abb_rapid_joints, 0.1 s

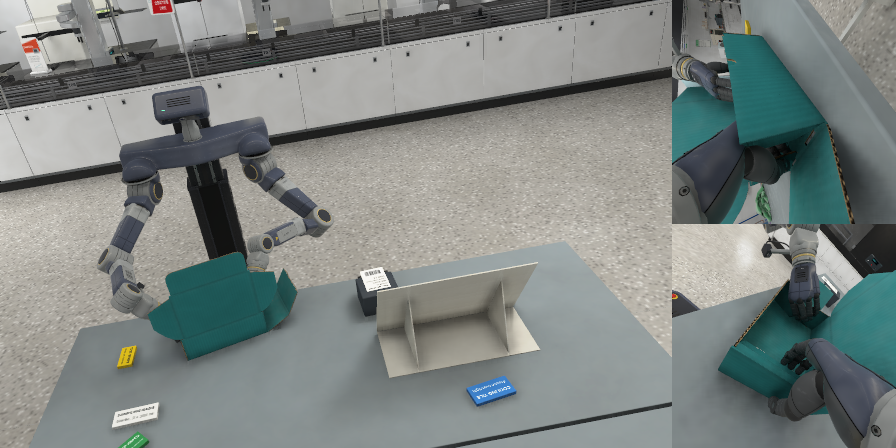R joints 22 69 -55 41 89 -91 -84, 590 -136 838, 0 3 -100, -12 99 3, 53, tips 16 17 124, 21 85 125, 4 86 125, -12 84 122, -28 77 109. L joints 45 45 -84 99 26 -51 -40, 566 90 822, 69 26 -68, -27 96 9, 0, tips 9 -40 123, 20 -52 124, 1 -52 126, -12 -52 121, -27 -51 109. Torso joints 503. Base. Camera 2021 159 1932, -86 13 -50, 23 96 -14
T_ROB_R: MoveAbsJ [21.7,68.9,-55.4,41.5,89.0,-90.7,-83.5], vmax, fine, tool0;
T_ROB_R: g_MoveTo 53.3;
T_ROB_R: Set_thumb [15.5,16.8,124.4];
T_ROB_R: Set_index [21.0,84.7,125.1];
T_ROB_R: Set_middle [4.4,85.6,124.9];
T_ROB_R: Set_ring [-12.5,83.6,121.7];
T_ROB_R: Set_little [-27.6,77.1,109.5];
T_ROB_L: MoveAbsJ [44.7,45.4,-83.6,99.4,25.6,-51.2,-39.9], vmax, fine, tool0;
T_ROB_L: g_MoveTo 0.0;
T_ROB_L: Set_thumb [8.7,-40.2,123.2];
T_ROB_L: Set_index [19.9,-52.1,124.4];
T_ROB_L: Set_middle [1.2,-52.0,125.5];
T_ROB_L: Set_ring [-12.1,-51.7,120.9];
T_ROB_L: Set_little [-26.8,-50.6,108.7];
Set_torso [502.9];
Set_base [0.0,0.0,0.0];

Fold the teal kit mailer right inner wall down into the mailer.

T_ROB_R: MoveAbsJ [21.1,69.5,-55.8,40.5,88.1,-90.7,-83.5], vmax, fine, tool0;
T_ROB_R: g_MoveTo 49.6;
T_ROB_R: Set_thumb [14.5,20.8,124.4];
T_ROB_R: Set_index [20.9,84.4,125.2];
T_ROB_R: Set_middle [4.3,85.5,125.0];
T_ROB_R: Set_ring [-12.5,83.9,121.7];
T_ROB_R: Set_little [-27.6,73.1,109.5];
T_ROB_L: MoveAbsJ [44.7,44.6,-84.5,98.1,24.4,-50.4,-40.0], vmax, fine, tool0;
T_ROB_L: Set_thumb [20.3,-79.9,100.0];
T_ROB_L: Set_index [19.5,-32.5,114.6];
T_ROB_L: Set_middle [4.6,-39.9,118.9];
T_ROB_L: Set_ring [-11.8,-49.6,120.1];
T_ROB_L: Set_little [-27.2,-50.9,108.6];
Set_torso [502.1];
Set_base [0.0,-0.1,0.0];
